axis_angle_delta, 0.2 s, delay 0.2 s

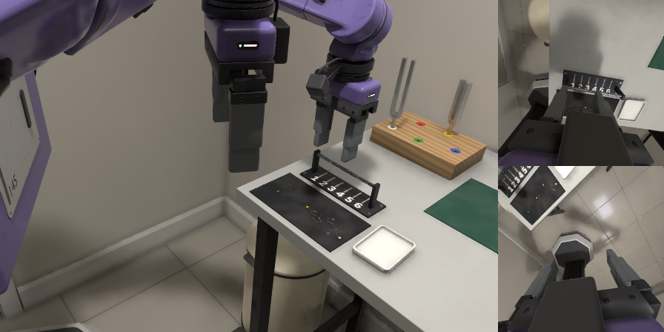R 391 -163 966, 0 0 -100, 0 -100 0, 94. L 600 27 825, 0 0 -100, 46 -89 0, 50. Base. Camera 314 -558 1186, 20 82 -54, 98 -21 5

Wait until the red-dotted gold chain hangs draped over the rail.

right position: 0.0 0.0 0.0
left position: -1.6 -0.9 5.5; gripper: 6.0
base: 0.0 0.0 0.0
